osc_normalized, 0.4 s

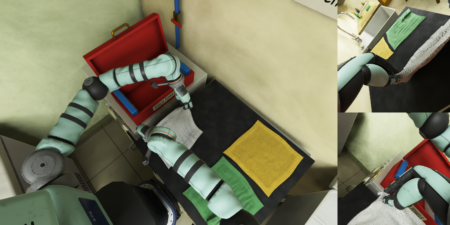R 362 170 1024, -1 7 -100, -3 100 7, 0, tips 13 24 105, 20 36 103, 4 37 105. L 573 177 1022, 3 8 -100, -4 100 8, 2, tips 13 -44 103, 18 -57 106, 3 -59 105. Base. Camera 322 -85 1693, 24 37 -90, 75 -66 -7

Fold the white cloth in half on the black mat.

[0.000, 0.274, -0.312, 0.207, 0.003, 0.002, 1.00, 0.000, 0.000, 0.000, 0.000, 0.000, 0.000, 0.000, 0.000, 0.000, 0.001, 0.274, -0.314, 0.210, 0.010, -0.002, 0.99, 0.000, 0.000, 0.000, 0.000, 0.000, 0.000, 0.000, 0.000, 0.000, 0.000, 0.000, 0.000]
